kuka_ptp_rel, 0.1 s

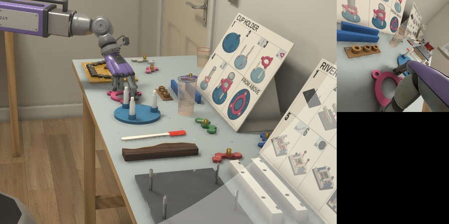R joints 6 86 54 -28 -61 52, 663 -133 15, 0 0 -100, 65 -76 0, 93, tips 15 -10 122, 24 103 119, 6 105 123, -9 31 78, -18 32 70. Torso joints 600. Base. Camera 818 -1889 659, 0 93 -37, 100 2 4

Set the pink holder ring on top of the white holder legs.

GRIP(88.2)
SET_thumb({thumb_x 0.0, thumb_y 3.0, thumb_z 0.0})
SET_index({index_x 0.0, index_y -3.0, index_z 1.0})
SET_middle({middle_x 0.0, middle_y -3.0, middle_z 0.0})
